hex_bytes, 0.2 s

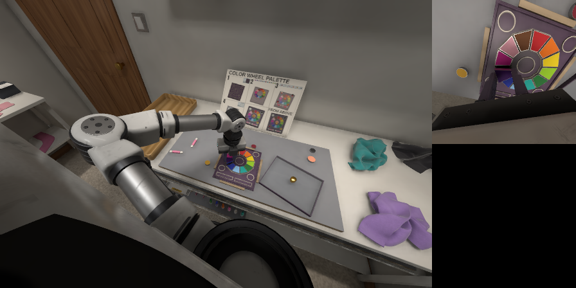R 62 542 388, 0 100 0, 99 0 15, 32. Base. Camera 1361, 0 75 66, 100 0 0

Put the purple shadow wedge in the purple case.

8017F28478007FF7E1C33800800800
